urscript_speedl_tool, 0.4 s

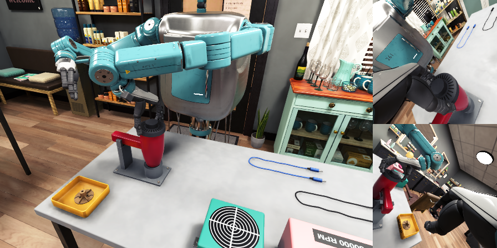R -373 245 632, 16 89 -42, 32 -45 -83, 18, tips 15 23 124, 15 70 125, 7 43 74. L -115 310 558, -1 100 1, -67 0 -74, 76, tips 29 -2 125, 20 -97 127, 2 -89 125. Base. Camera 518, 1 48 88, 100 -1 0

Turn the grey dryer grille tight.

speedl(in_tool([0.000, 0.000, 0.000, 0.00, 0.00, 0.00]), a=5) # right
rq_move(206) # right
set_thumb([0.000, 0.000, 0.000]) # right
set_index([0.000, 0.000, 0.000]) # right
set_middle([0.000, 0.000, 0.000]) # right
speedl(in_tool([-0.003, 0.001, -0.003, -0.02, -0.02, -0.71]), a=5) # left
rq_move(91) # left
set_thumb([-0.009, 0.000, 0.000]) # left
set_index([0.003, -0.001, 0.000]) # left
set_middle([0.000, 0.000, 0.000]) # left
set_base([0.000, 0.000, 0.000])
